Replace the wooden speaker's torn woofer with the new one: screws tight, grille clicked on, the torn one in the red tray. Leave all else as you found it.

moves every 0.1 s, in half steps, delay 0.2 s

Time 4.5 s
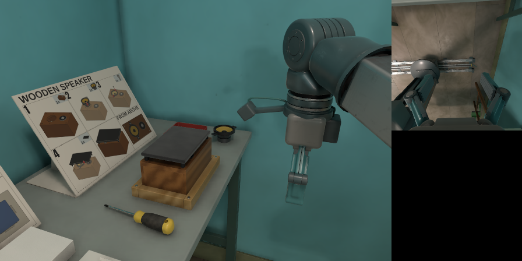C524 R540571353500600500536500593096e547521330

hold
B500497500
B500489500
B500478500
B500466500
B500456500
B500448500
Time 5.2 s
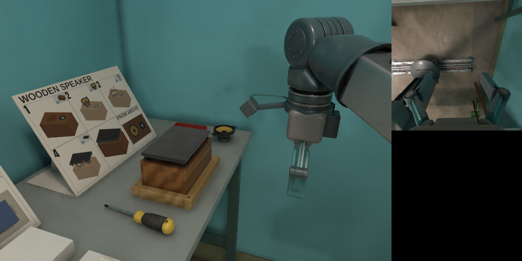C524 R542571358500600500536500593096e548521334

B500442499
B501438499
B501435500
B500434500
B500435500
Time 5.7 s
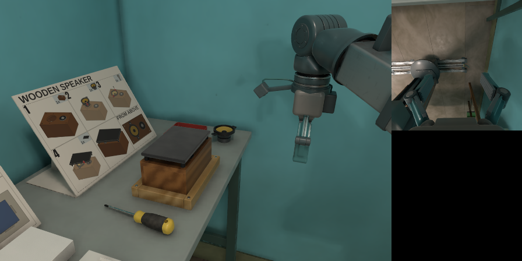C524 R553571387500600500536500593096e559521361

B500438500
B500443500
B501449499
B501458499
B500467500
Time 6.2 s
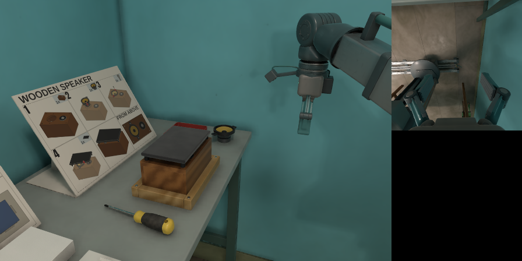C524 R565571419500600500536500593096e571521393

B500478500
B500489500
hold
hold
hold
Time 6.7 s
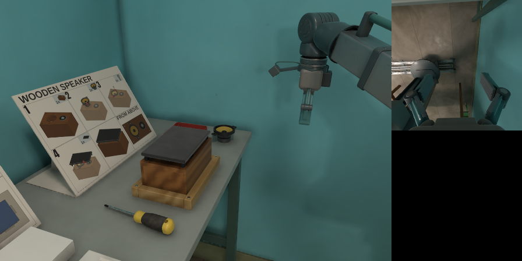C524 R570571431500600500536500593096e577521408

hold
hold
hold
R476508532500488500500
R450516566500478500500
R432522592500470500500
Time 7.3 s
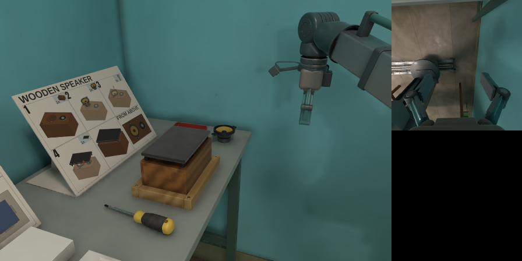C524 R570571431500600500536500593096e577521408

R429522595500468500500
R430520594500468500500
R428522593500468500500
R429522595500468500500
R429522595502468501500
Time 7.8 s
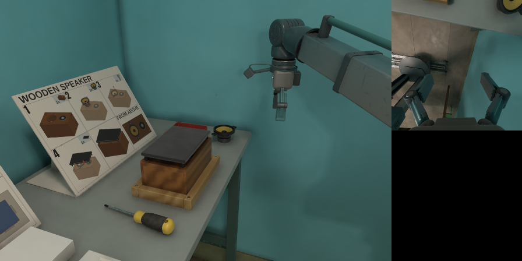C524 R555575451500600500514500599096e565524426

R429520595502468501500
R430522594502468501500
R430522594500468500500
R430522594499468502500
R430524594499468502500
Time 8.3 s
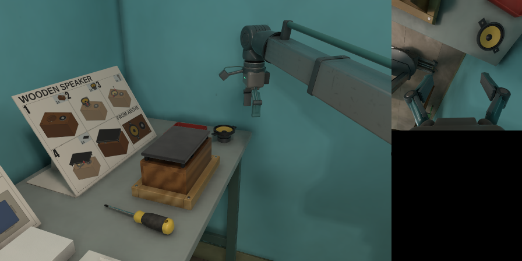C524 R540580472500600500489500599096e550527447

R432530592502468501500
R441544578502474501500
R454556561500480500500
R472558536
R487548517
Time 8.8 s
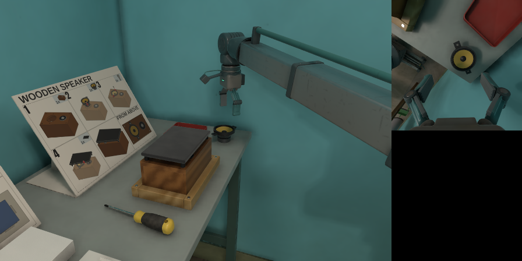C524 R526586490500600500468500595096e535533468

R497532503
R500522500502500501500
hold
hold
hold
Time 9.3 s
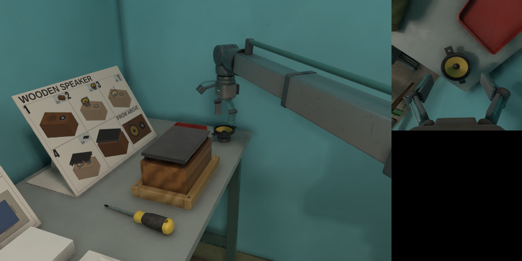C524 R522597495500600500463500593096e532541472

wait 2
R501522498
R499544496
R499550498
R500540500
R500522500
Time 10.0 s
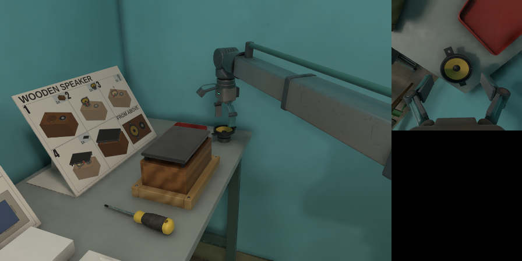C524 R522600495500600500463500593096e532545472

hold
hold
R500500500500500500474
hold
hold
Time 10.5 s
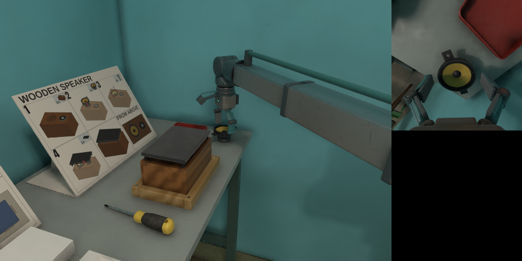C524 R522605495500600500463500593096e532549472

hold
hold
hold
hold
R500500500500500500490
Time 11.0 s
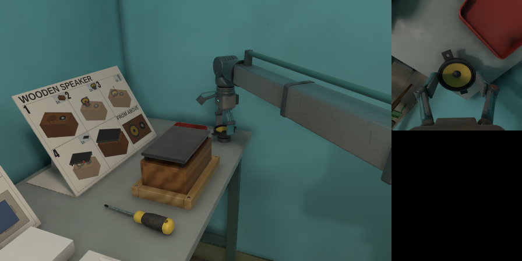C524 R522605495500600500463500593078e532550472

hold
hold
hold
hold
hold
